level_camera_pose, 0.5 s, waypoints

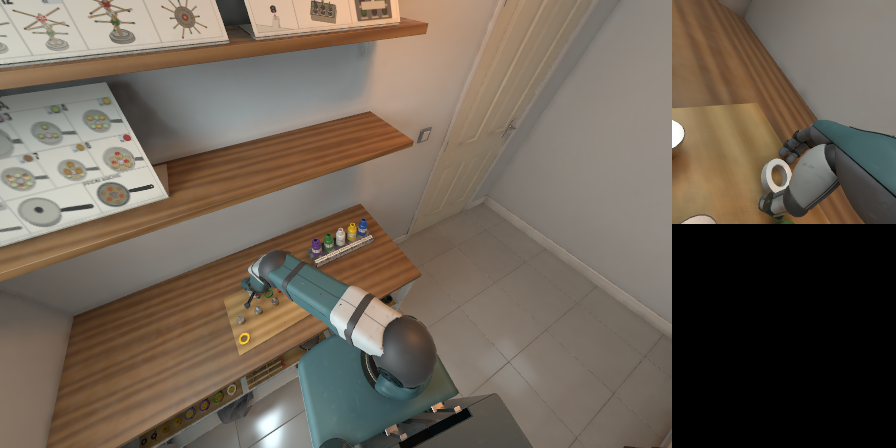R -398 1033 448, 0 100 0, -81 0 59, 56, tips 15 11 124, 22 83 126, 4 82 126. Base. Camera 1059, 0 76 65, 100 0 0
R400758362500600500419500559056t500500500i500500500m500500500 B500500500

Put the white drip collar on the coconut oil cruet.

R401758362500600500419500559024t500510500i500487500m501487500
